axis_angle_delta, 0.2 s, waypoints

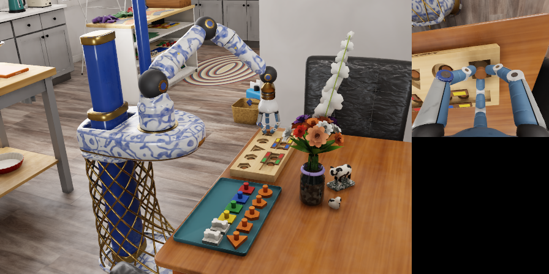R 391 380 789, -1 1 -100, 61 80 0, 20, tips 0 -18 146, 17 10 146, -15 9 146. Base. Camera 943 -1432 1604, -39 83 -41, 91 40 -6

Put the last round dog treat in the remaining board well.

position: 0.0 0.0 -0.1; rotation: 0.90 -0.44 0.02 0.1; gripper: 0.5; thumb: 0.0 0.2 -0.1; index: -0.2 -0.1 -0.1; middle: 0.2 -0.1 -0.1
base: 0.0 0.0 0.0
